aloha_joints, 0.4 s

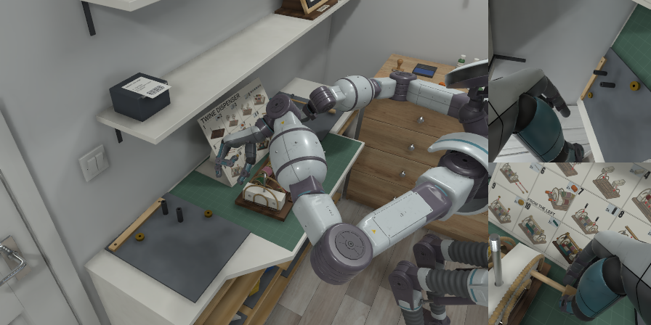R joints 115 19 -80 100 54 -71 64, 757 185 57, -6 16 -99, 93 36 0, 18, tips 22 39 153, 29 77 154, 6 77 154. L joints 126 86 -71 118 44 -105 25, 594 647 261, -25 61 -75, -93 -38 0, 33, tips 21 -21 153, 21 -94 154, 9 -55 92. Torso joints 291. Base. Camera -92 1229 1034, 57 -53 -63, -69 -73 -1
[2.195, 1.499, -1.243, 2.065, 0.759, -1.839, 0.437, 0.27, 0.021, -0.021, 0.153, 0.021, -0.094, 0.154, 0.009, -0.055, 0.092, 2.010, 0.336, -1.404, 1.744, 0.935, -1.237, 1.120, 0.15, 0.022, 0.039, 0.153, 0.029, 0.077, 0.154, 0.006, 0.077, 0.154, 0.291, 0.000, 0.000, 0.000]

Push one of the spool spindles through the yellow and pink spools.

[2.195, 1.499, -1.243, 2.065, 0.760, -1.839, 0.438, 0.27, 0.022, -0.021, 0.153, 0.021, -0.094, 0.154, 0.009, -0.055, 0.093, 2.010, 0.320, -1.405, 1.739, 0.928, -1.243, 1.127, 0.03, 0.023, 0.044, 0.152, 0.029, 0.074, 0.154, 0.006, 0.074, 0.153, 0.291, 0.000, 0.000, 0.000]
